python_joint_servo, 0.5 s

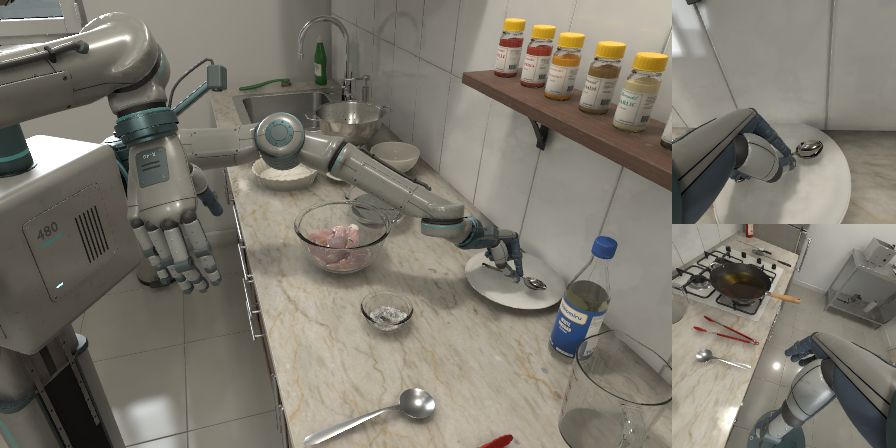R joints 150 33 74 110 76 121 -81, 414 -45 1228, 14 36 -92, 42 -87 -27, 93, tips 15 -10 122, 21 103 119, 4 105 123, -13 105 119, -28 101 98. L joints 101 29 39 46 63 40 -74, 805 404 949, 52 -11 -85, -43 -89 -15, 0, tips 16 -41 123, 17 -57 121, 7 -34 71, -8 -29 64, -17 -31 57. Torso joints 818. Camera 713 -445 1545, -28 80 -52, 94 33 0
right.servo_j([2.625, 0.570, 1.291, 1.927, 1.322, 2.117, -1.414])
right.gripper.move(0.093)
right.move_thumb(0.015, -0.010, 0.122)
right.move_index(0.021, 0.103, 0.119)
right.move_middle(0.004, 0.105, 0.123)
right.move_ring(-0.013, 0.105, 0.119)
right.move_little(-0.028, 0.101, 0.098)
left.servo_j([1.768, 0.512, 0.676, 0.800, 1.092, 0.694, -1.285])
left.gripper.move(0.000)
left.move_thumb(0.016, -0.041, 0.123)
left.move_index(0.017, -0.057, 0.121)
left.move_middle(0.007, -0.034, 0.071)
left.move_ring(-0.008, -0.029, 0.064)
left.move_little(-0.017, -0.031, 0.057)
torso.move(0.818)

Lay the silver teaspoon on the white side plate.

left.servo_j([1.745, 0.503, 0.676, 0.783, 1.086, 0.683, -1.268])
left.move_thumb(0.017, -0.052, 0.119)
left.move_index(0.017, -0.050, 0.119)
left.move_middle(0.007, -0.033, 0.070)
left.move_ring(-0.008, -0.029, 0.062)
